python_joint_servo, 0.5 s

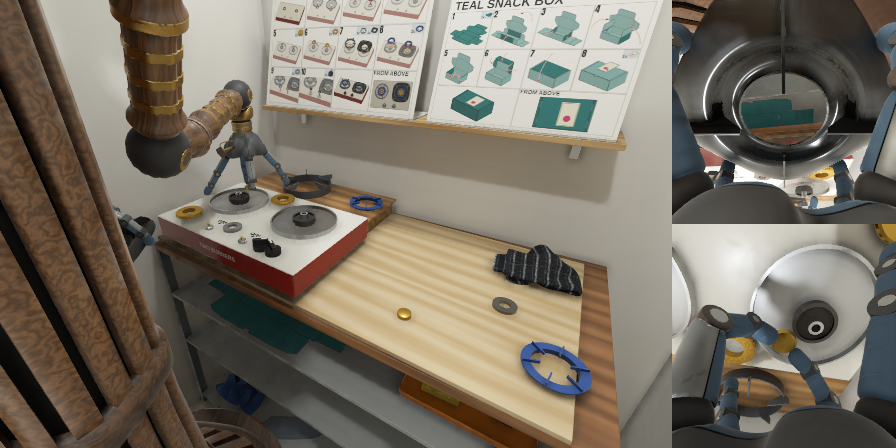R joints -65 25 64 91 -23 -101 -32, 615 -66 956, 0 0 -100, 87 50 0, 25, tips 0 -23 162, 132 0 169, 0 22 162, -121 0 175. L joints -5 -49 -6 138 0 -81 -71, 220 167 944, 14 -10 -98, -17 98 -13, 195, tips 0 126 167, 127 0 167, 0 -127 167, -127 0 167. Torso joints 615. Base. Camera -374 -473 1362, 88 11 -47, 12 -99 -1
right.servo_j([-1.129, 0.436, 1.116, 1.584, -0.394, -1.770, -0.552])
right.gripper.move(0.025)
right.move_thumb(0.000, -0.023, 0.162)
right.move_index(0.132, 0.000, 0.169)
right.move_middle(0.000, 0.022, 0.162)
right.move_ring(-0.121, 0.000, 0.175)
left.servo_j([-0.087, -0.852, -0.110, 2.412, -0.005, -1.405, -1.238])
left.gripper.move(0.195)
left.move_thumb(0.000, 0.126, 0.167)
left.move_index(0.127, 0.000, 0.167)
left.move_middle(0.000, -0.127, 0.167)
left.move_ring(-0.127, 0.000, 0.167)
torso.move(0.615)
base.move(0.000, 0.000, 0.000)

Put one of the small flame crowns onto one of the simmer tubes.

right.servo_j([-1.133, 0.484, 1.088, 1.502, -0.420, -1.725, -0.467])
right.gripper.move(0.010)
right.move_thumb(0.000, -0.020, 0.160)
right.move_index(0.133, 0.000, 0.169)
right.move_middle(-0.001, 0.019, 0.161)
left.servo_j([-0.087, -0.853, -0.111, 2.413, -0.005, -1.406, -1.238])
left.move_thumb(-0.006, 0.084, 0.178)
left.move_index(0.060, -0.001, 0.180)
left.move_middle(0.001, -0.061, 0.180)
left.move_ring(-0.064, 0.000, 0.179)
base.move(0.000, 0.000, 0.001)
